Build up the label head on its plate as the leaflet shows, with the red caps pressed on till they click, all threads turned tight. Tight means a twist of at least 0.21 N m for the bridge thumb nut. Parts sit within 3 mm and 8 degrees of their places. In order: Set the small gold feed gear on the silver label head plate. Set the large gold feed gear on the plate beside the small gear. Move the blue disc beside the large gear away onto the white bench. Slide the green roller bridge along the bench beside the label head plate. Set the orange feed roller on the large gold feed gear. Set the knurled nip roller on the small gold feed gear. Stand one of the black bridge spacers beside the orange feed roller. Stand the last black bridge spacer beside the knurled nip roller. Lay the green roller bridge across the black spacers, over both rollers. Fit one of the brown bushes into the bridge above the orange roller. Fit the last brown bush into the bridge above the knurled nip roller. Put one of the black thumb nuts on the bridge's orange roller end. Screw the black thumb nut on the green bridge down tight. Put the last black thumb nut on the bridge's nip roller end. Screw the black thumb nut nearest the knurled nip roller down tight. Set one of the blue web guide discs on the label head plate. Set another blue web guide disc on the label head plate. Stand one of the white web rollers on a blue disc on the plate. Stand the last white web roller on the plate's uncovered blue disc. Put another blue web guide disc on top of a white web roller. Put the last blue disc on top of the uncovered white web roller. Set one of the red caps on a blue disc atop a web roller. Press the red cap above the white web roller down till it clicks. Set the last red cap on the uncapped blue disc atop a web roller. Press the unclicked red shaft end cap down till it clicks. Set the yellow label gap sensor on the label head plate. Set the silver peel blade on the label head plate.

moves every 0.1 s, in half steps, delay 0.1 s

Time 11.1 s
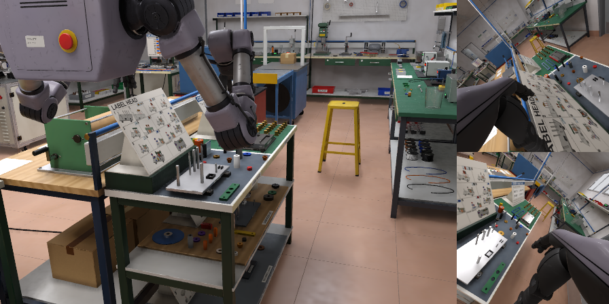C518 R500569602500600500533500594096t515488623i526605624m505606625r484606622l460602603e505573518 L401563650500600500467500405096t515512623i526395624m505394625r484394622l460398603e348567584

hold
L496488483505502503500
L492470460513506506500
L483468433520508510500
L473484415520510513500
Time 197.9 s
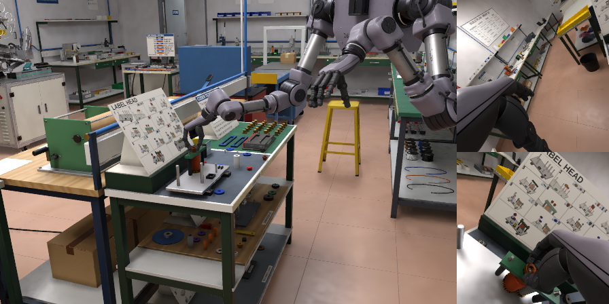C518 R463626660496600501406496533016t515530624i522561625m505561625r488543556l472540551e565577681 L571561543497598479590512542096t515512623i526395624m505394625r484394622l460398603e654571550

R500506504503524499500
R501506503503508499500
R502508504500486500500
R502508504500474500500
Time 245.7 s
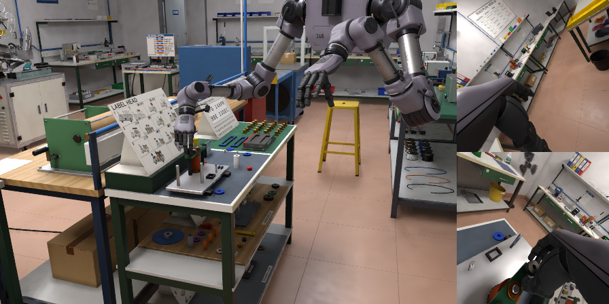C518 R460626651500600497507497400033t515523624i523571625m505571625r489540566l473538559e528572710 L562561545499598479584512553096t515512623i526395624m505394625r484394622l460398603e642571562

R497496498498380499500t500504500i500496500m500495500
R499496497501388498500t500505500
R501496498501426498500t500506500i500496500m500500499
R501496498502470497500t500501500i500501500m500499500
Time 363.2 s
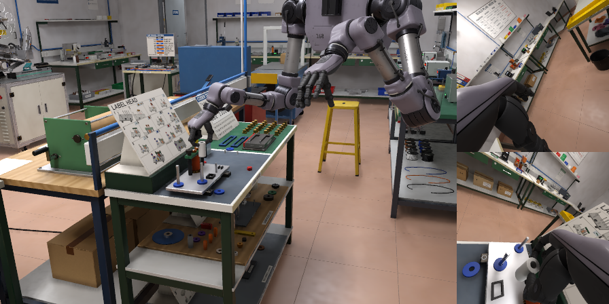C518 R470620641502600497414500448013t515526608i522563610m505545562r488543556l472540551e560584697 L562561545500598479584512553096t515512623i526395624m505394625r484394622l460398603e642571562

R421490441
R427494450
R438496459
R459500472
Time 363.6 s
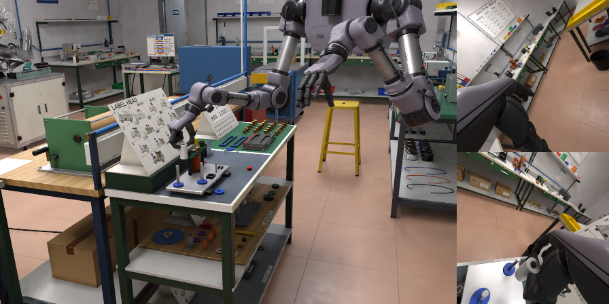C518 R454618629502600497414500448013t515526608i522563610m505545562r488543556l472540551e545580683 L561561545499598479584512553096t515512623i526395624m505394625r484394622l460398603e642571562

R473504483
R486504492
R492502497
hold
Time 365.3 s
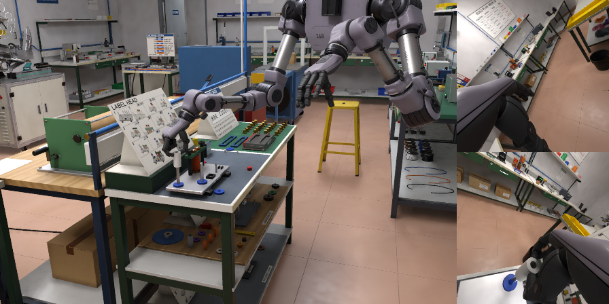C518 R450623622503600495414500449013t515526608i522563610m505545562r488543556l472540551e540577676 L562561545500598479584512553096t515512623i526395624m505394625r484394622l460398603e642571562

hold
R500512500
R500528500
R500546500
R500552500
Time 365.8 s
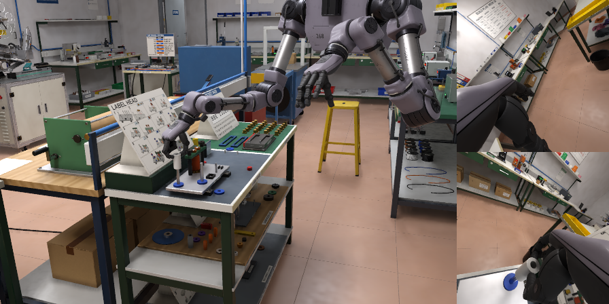C518 R450626622503600496414500449013t515526608i522563610m505545562r488543556l472540551e540577676 L562561545500598479584512553096t515512623i526395624m505394625r484394622l460398603e642571561

R500552500
R500546500
R500538500
R502528501t501506499i499493497
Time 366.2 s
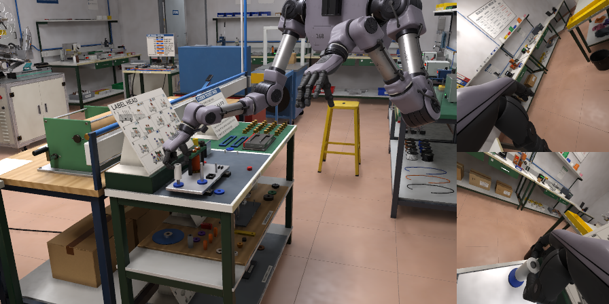C518 R450637622503600495414500448013t515526608i522563610m505545562r488543556l472540551e539576675 L562561545500598479584512553096t515512623i526395624m505394625r484394622l460398603e642571561

R502514501t501502499i500498499
R500506500t500499500i500501500
hold
Rt500499500
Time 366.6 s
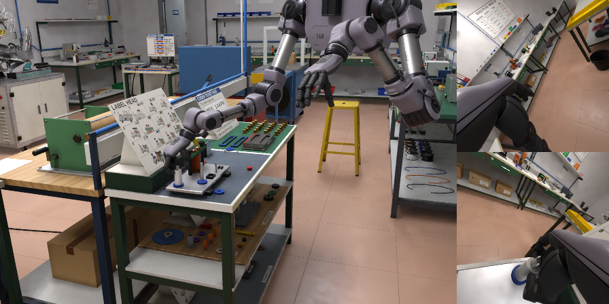C518 R450641622503600495414500449014t515526608i522564610m505545562r488543556l472540551e539576675 L562561545500598479584512553096t515512623i526395624m505394625r484394622l460398603e642571562

Rt500499500i500501500
Rt500496500i500503500
Rt500493501i501508499m500499503r500499503l500499502
Rt501495500i501506499m500499506r500498506l501498505
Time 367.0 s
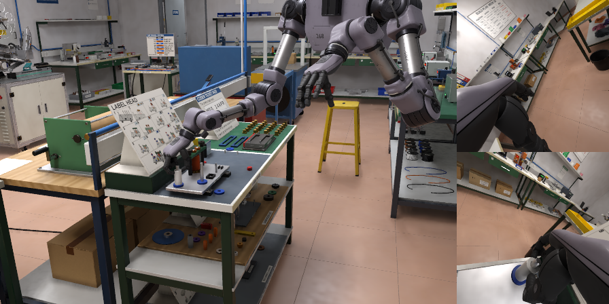C518 R450641622502600495414500449017t515524608i523566610m505545562r488543556l472540551e539576675 L562561545500598479584512553096t515512623i526395624m505394625r484394622l460398603e642571561

Rt500499500m500500507r500498508l501498506
Rm500500506l500499505
Rt500502500m500500506r500499504l500500504
hold
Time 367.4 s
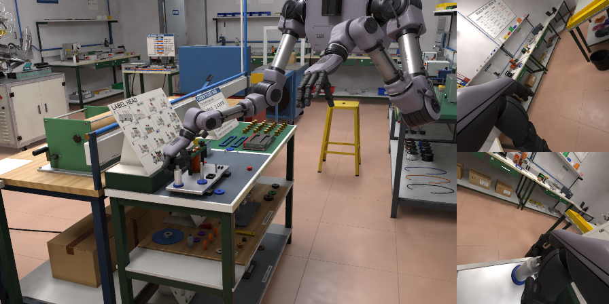C518 R450641622502600495414500449023t515520608i523572609m505544570r489540563l473538557e539576675 L562561545500598479584512553096t515512623i526395624m505394625r484394622l460398603e642571561

Rr500500502
Rm500500501
R500496500
R502476501
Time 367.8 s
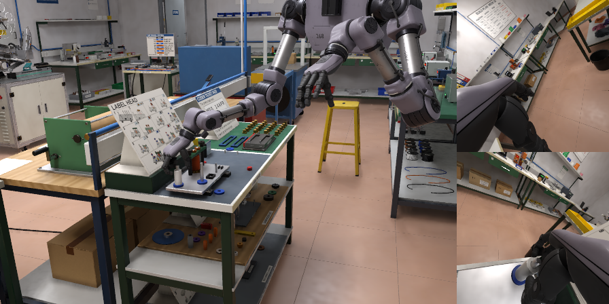C518 R450641622502600495414500449022t515521609i523572609m505544574r489540566l473538559e539576675 L562561545500598479584512553096t515512623i526395624m505394625r484394622l460398603e642571561

R506456506t500499500
R524446529500504500500
R545446556500506500500
R561456580500508500500
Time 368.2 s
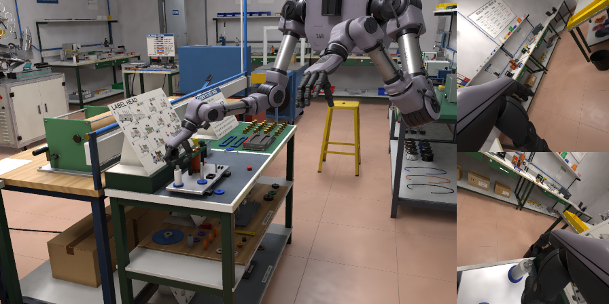C518 R453631626502600495413499450023t515521609i523572609m505544574r489540566l473538559e542578678 L561561544499598479584512553096t515512623i526395624m505394625r484394622l460398603e642571561

R564468590501508498500
R562478593501508498500
R560482596501510498500
R554486599500510500500
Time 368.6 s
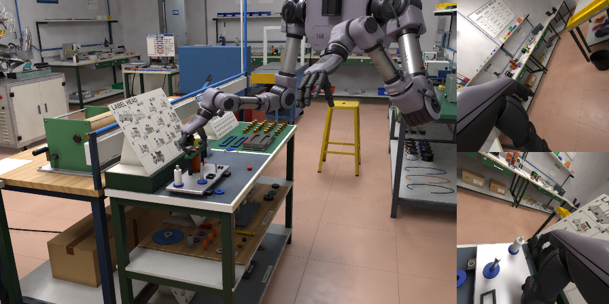C518 R465625642502600495411499455023t515520609i523572609m505544574r489540566l473538559e556583695 L562561545499598479584512553096t515512623i526395624m505394625r484394622l460398603e642571561

R549488603500510500500
R542490606501510498500
R535492607501512498500
R527494611500512500500
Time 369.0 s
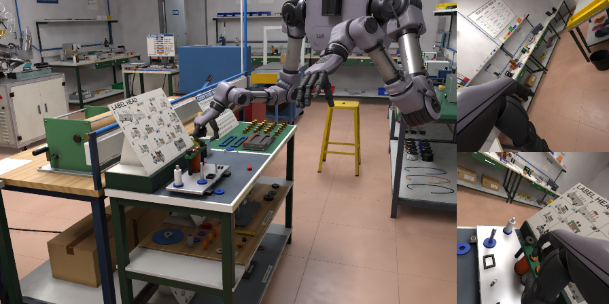C518 R475623663501600495408500462023t515520609i523572609m505544574r489540566l473538559e565581720 L562561545500598479584512553096t515512623i526395624m505394625r484394622l460398603e642571561

R520498611500512500500
R509498614500512500500
R499500612500512500500
R486502609502512501500
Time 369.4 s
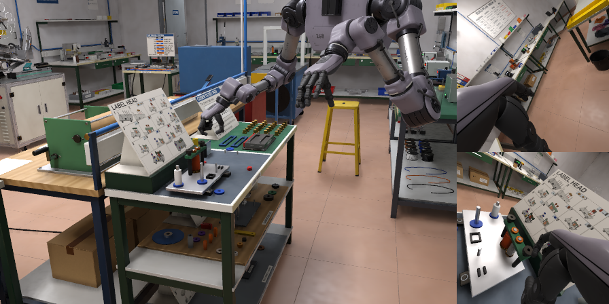C518 R480622690501600495404499471023t515520609i523572609m505544574r489540566l473538559e564564751 L562561545499598479584512553096t515512623i526395624m505394625r484394622l460398603e642571561

R478504607503512499500
R470506597500512500500
R462506594500512500500
R457508588500510500500
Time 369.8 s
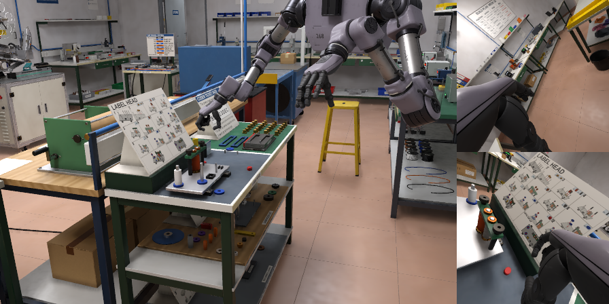C518 R475623712500600496402500479023t515520609i523572609m505544574r489540566l473538559e549536770 L561561545499598479584512553096t515512623i526395624m505394625r484394622l460398603e642571561

R448510590500510500500
R442514589498512499500
R436516587500512500500
R435516578500512500500
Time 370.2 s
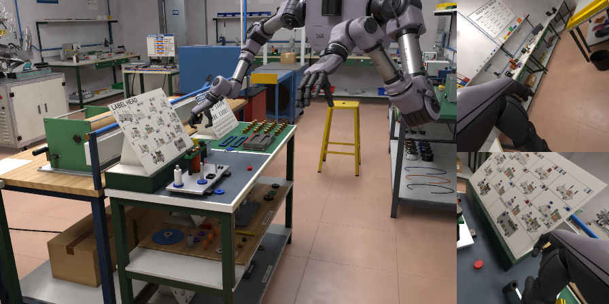C518 R464625730501600496401500486023t515520609i523572609m505544574r489540566l473538559e536521771 L561561545499598479584512553096t515512623i526395624m505394625r484394622l460398603e642571561

R439516568502510501500
R445516555502508501500
R449518548502506501500
R448522545500506500500
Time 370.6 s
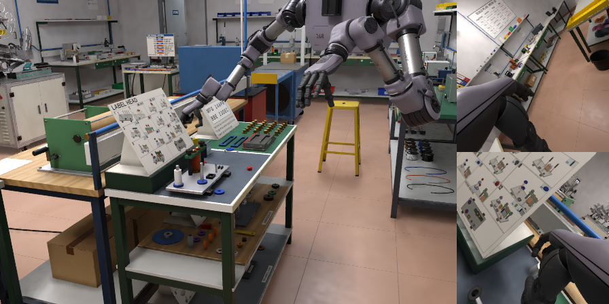C518 R452628744500600496400500492023t515520609i523572609m505544574r489540566l473538559e538530769 L562561545499598479584512553096t515512623i526395624m505394625r484394622l460398603e642571561

R449524544500506500500
R451526538502506501500
R453528534
R458534530503504499500
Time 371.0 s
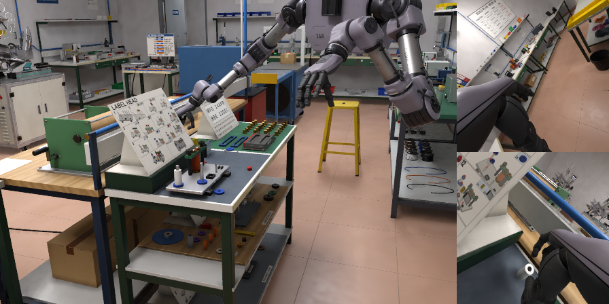C518 R441633754500600496400500496023t515520609i523572609m505544574r489540566l473538559e536541762 L562561545500598479584512553096t515512623i526395624m505394625r484394622l460398603e642571562

R466534524
R480530513500502500500
R492522505
R496514502
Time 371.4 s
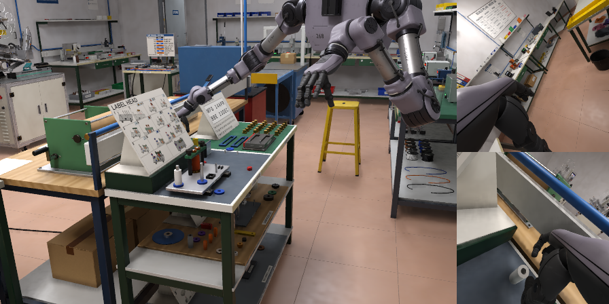C518 R435639758500600496400500498023t515520609i523572609m505544574r489540566l473538559e530550752 L562561545499598479584512553096t515512623i526395624m505394625r484394622l460398603e642571562

R497508501
hold
hold
hold
R500524500
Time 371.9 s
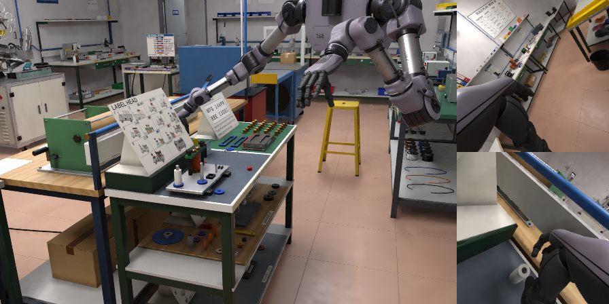C518 R435641758500600496400500498023t515520609i523572609m505544574r489540566l473538559e529552749 L562561545500598479584512553096t515512623i526395624m505394625r484394622l460398603e642571562

R502546501
R501548498500502500500
R500536500
R499520502503500499500
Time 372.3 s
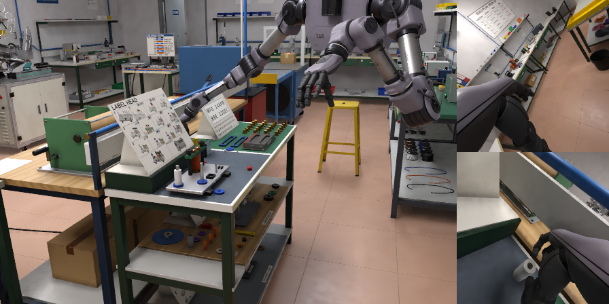C518 R435648758500600496400500499023t515520609i523572609m505544574r489540566l473538559e525556742 L562561545500598479584512553096t515512623i526395624m505394625r484394622l460398603e642571562

hold
hold
Rt500502500i500499500
Rt500506500i499495500
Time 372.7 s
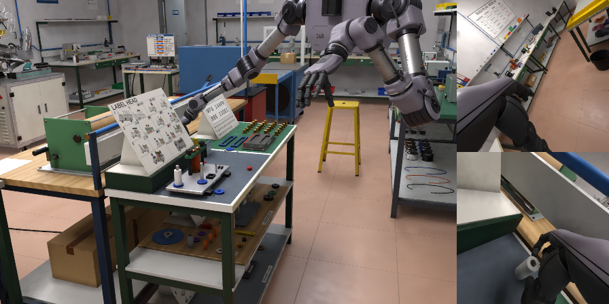C518 R435650758500600497400500499023t515520609i523572609m505544574r489540566l473538559e522556738 L562561545499598479584512553096t515512623i526395624m505394625r484394622l460398603e642571562

Rt500509500i499492500
Rt500506500i499495500
Rt500501499i500499499r500500499
Rt501502498i500497498m500500497r500500497l500500498
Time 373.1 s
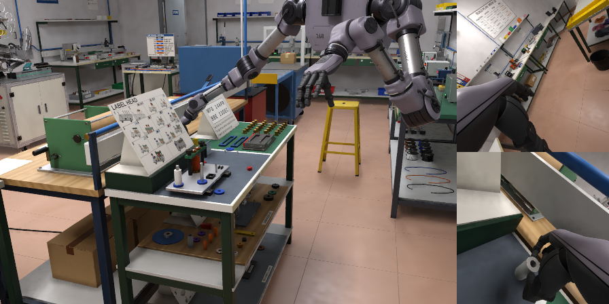C518 R435650758500600497400500499014t515527609i523566610m505544574r489540566l473538559e522556738 L562561545500598479584512553096t515512623i526395624m505394625r484394622l460398603e642571561

Rt501505497i500494497
Rm500500497r500500497l500500497
Rt501507498i500493498m500500497r500500497
Rm500500497l500500498
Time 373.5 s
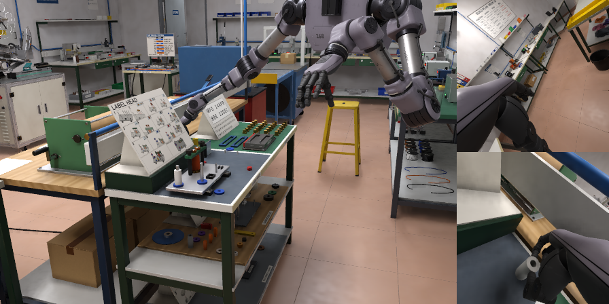C518 R435650758500600497400500499012t515528607i523565608m505544571r489540563l473538557e522556738 L562561545500598479584512553096t515512623i526395624m505394625r484394622l460398603e642571561

Rm500500497r500500497l500500498
R500498500t501508498i499493497m500500497r500501497l500500498
R500490500m500500497l500501498
R502480501i499492497m500500497r500501497l500501498
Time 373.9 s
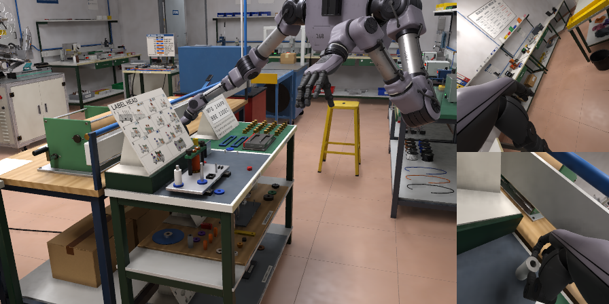C518 R435650758500600497400500499012t515528608i523565609m505544567r489541559l473538554e522556738 L562561545500598479584512553096t515512623i526395624m505394625r484394622l460398603e642571561

R510466499
R520454491500498500500m500501498r500501498l500501498
R535456482500496500500
R546460475499494502500
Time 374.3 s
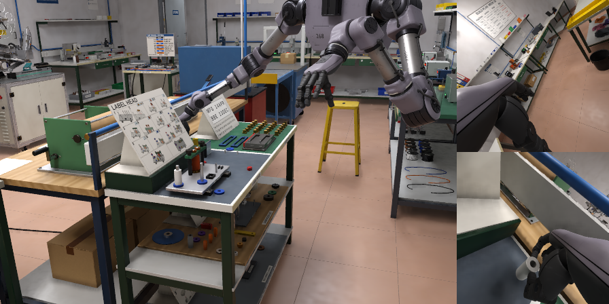C518 R437644758500600498400500498012t515528608i523565609m505544564r488542556l473539552e530554748 L562561545499598479584512553096t515512623i526395624m505394625r484394622l460398603e642571561

R555468468497494501500
R559472466497494501500
R557476465498492499500
R557478465498492499500
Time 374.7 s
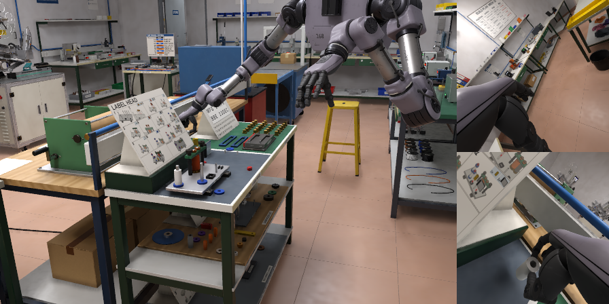C518 R448636751500600498400500494012t515528608i523565609m505545563r488542556l472540551e540544762 L562561545499598479584512553096t515512623i526395624m505394625r484394622l460398603e642571561

R553480464497494501500
R553482464497494501500
R548484464498492499500
R546484465498492499500
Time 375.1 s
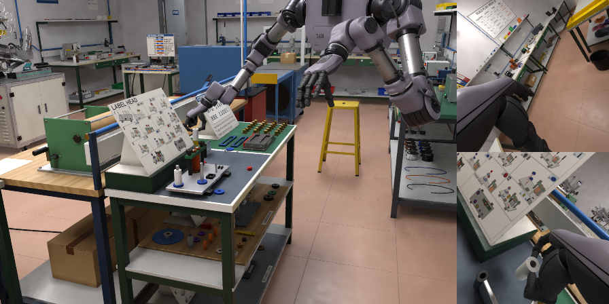C518 R458633745500600498401499489012t515528608i523565609m505545563r488542556l472540551e543533769 L562561545499598479584512553096t515512623i526395624m505394625r484394622l460398603e642571561

R545484462498492499500
R547486459498492499500
R555484442498490499500
R564480427498486499500
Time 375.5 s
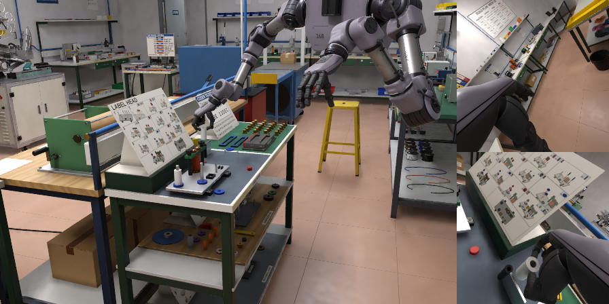C518 R469629736500600497402500482012t515528608i523565609m505545563r488542556l472540551e539522772 L562561545500598479584512553096t515512623i526395624m505394625r484394622l460398603e642571561

R562480423498486499500
R549484429498488499500
R540488435498488499500
R533490440500490500500
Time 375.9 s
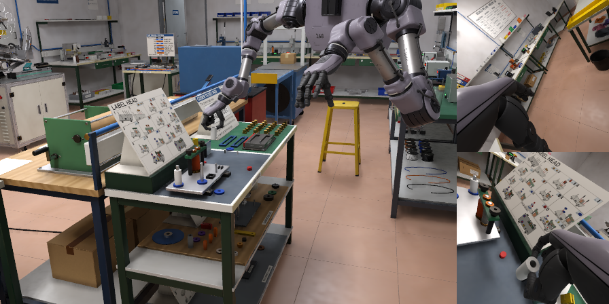C518 R481625720501600497404500473012t515528608i522565609m505545563r488542556l472540551e537517773 L561561545499598479584512553096t515512623i526395624m505394625r484394622l460398603e642571562

R525490440500490500500
R523490437500490500500
R519490432500488500500
R517490423500488500500
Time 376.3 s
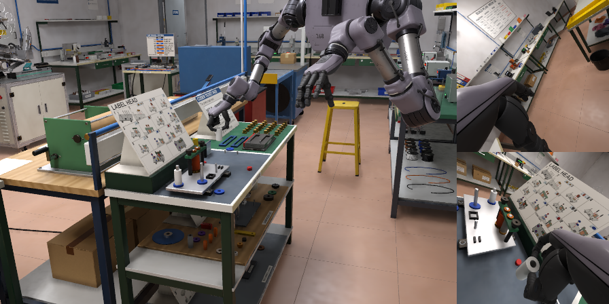C518 R487623707501600496406500466012t515528608i522565609m505545563r488542556l472540551e552532773 L562561545500598479584512553096t515512623i526395624m505394625r484394622l460398603e642571562

R514490412500486500500
R508488404502484501500
R497488395502482501500
R489490389500482500500
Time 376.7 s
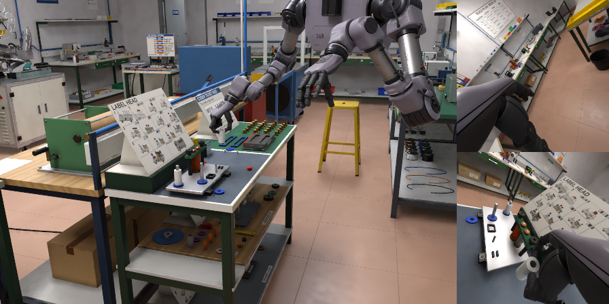C518 R490621689501600497409500458012t515528608i522565609m505545563r488542556l472540551e567556759 L562561545500598479584512553096t515512623i526395624m505394625r484394622l460398603e642571562

R480490389500484500500
R472492390500484500500
R465492393500484500500
R459494395500486500500
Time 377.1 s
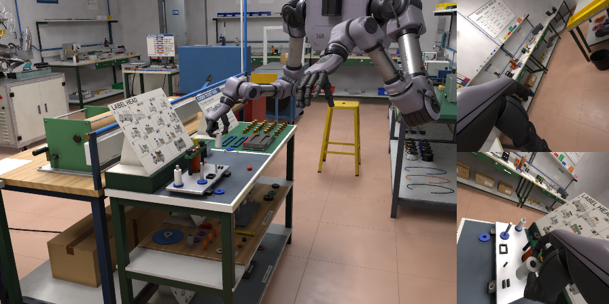C518 R486619666502600497415500447012t515528608i522565609m505545563r488542556l472540551e571577729 L562561545500598479584512553096t515512623i526395624m505394625r484394622l460398603e642571562

R456494397500486500500
R452496399500488500500
R451498413499490502500
R457500429499490502500
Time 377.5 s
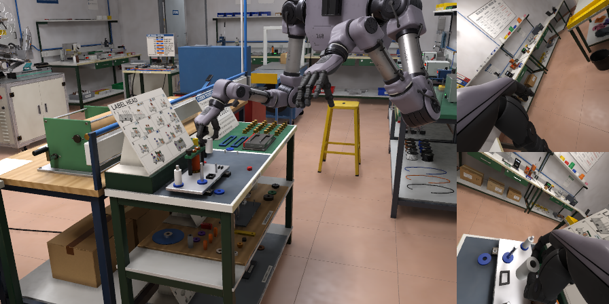C518 R479618647503600497420500439012t515528608i522565609m505545563r488542556l472540551e563584702 L562561545500598479584512553096t515512623i526395624m505394625r484394622l460398603e642571562

R470502450
R480502468500496500500
R491502485
R494502494
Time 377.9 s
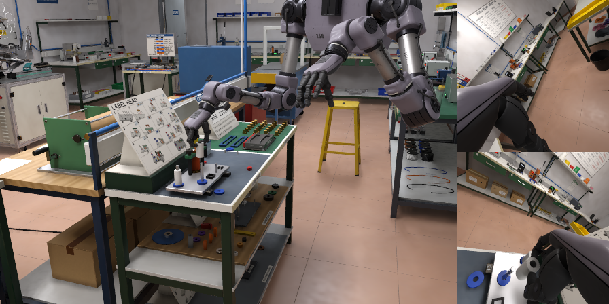C518 R470618632502600497424500435012t515528608i522565609m505545563r488542556l472540551e556583689 L562561545499598479584512553096t515512623i526395624m505394625r484394622l460398603e642571562

hold
hold
hold
R509510489499500494500
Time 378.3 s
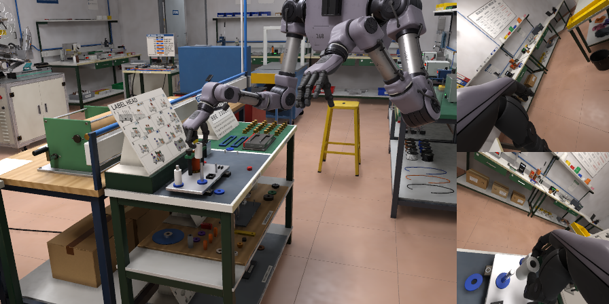C518 R469618631502600497424500435012t515528608i522565609m505545563r488542556l472540551e555583688 L562561545500598479584512553096t515512623i526395624m505394625r484394622l460398603e642571561

R516518477498500492500
R513518480
R504512493499500497500
R499510502
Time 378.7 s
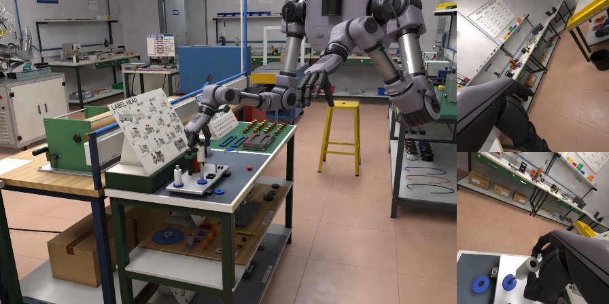C518 R472621628506600496424502435012t515528608i522565609m505545563r488542556l472540551e556583686 L562561545500598479584512553096t515512623i526395624m505394625r484394622l460398603e642571562

R499508502
R500508500t503508497m500500499r500501500l500501499
R500508500
R500506500
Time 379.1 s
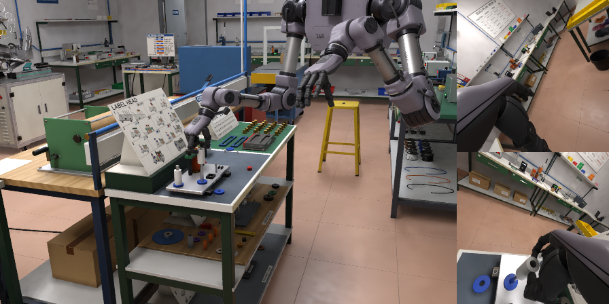C518 R472623628507600496424502435012t515528608i522565609m505545563r488542556l472540551e556583686 L562561545500598479584512553096t515512623i526395624m505394625r484394622l460398603e642571562

hold
hold
hold
R500512500
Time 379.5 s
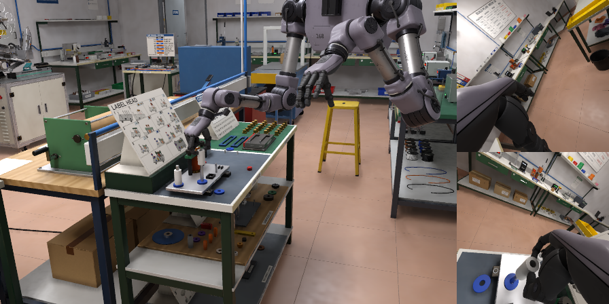C518 R472624628507600496424502435012t516528608i523565609m505545563r488543556l472541550e556583686 L562561545500598479584512553096t515512623i526395624m505394625r484394622l460398603e642571561

R500528500
R502544501
R502552501
R500552500
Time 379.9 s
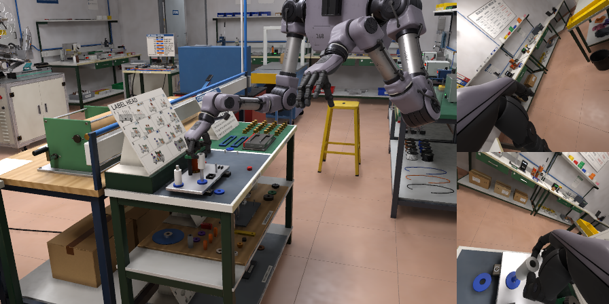C518 R472629628507600496425503434012t516528608i523565609m505545563r488543556l472541550e556583686 L562561545500598479584512553096t515512623i526395624m505394625r484394622l460398603e642571561

R500546500
R500536500
R500526500t501506498i499494497
R500514500t500502499i500498499
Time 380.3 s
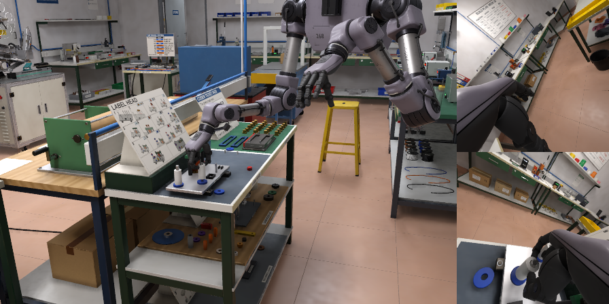C518 R472638629507600496424503434012t516528608i523565609m505545563r488543556l472541550e556583686 L562561545500598479584512553096t515512623i526395624m505394625r484394622l460398603e642571562

Rt500499500i500501500
R500500500
Rt500499500i500501500
Rt500499500i500501500
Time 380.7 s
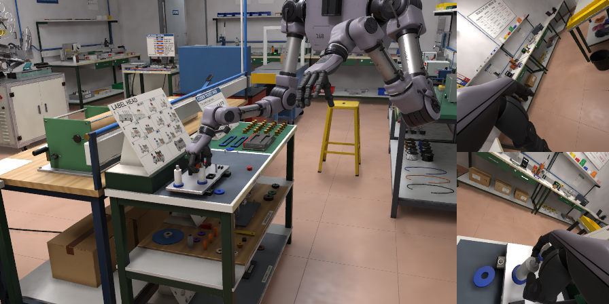C518 R472641629507600496424502435014t515527608i523566609m505545563r488543556l472541550e556583686 L562561545499598479584512553096t515512623i526395624m505394625r484394622l460398603e642571561

Rt500497500i500503500
Rt500495500i500505500m500499503r500499503l500499503
Rm500499506r500499505l500499504
Rr500499505l500499504
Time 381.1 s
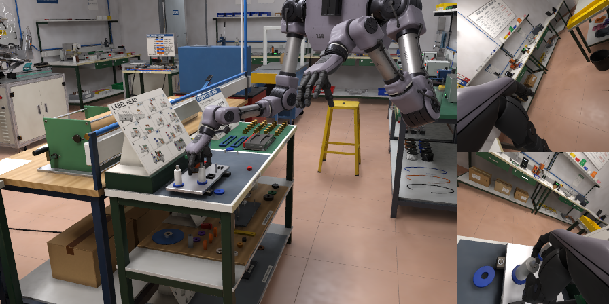C518 R472641629507600496424502435018t515524608i523569610m505545563r488543557l472540551e556583686 L562561545499598479584512553096t515512623i526395624m505394625r484394622l460398603e642571561

Rm500500506r500499505l500499505
Rm500500506r500499504
Rr500498504l500499504
Rm500500503l500499503
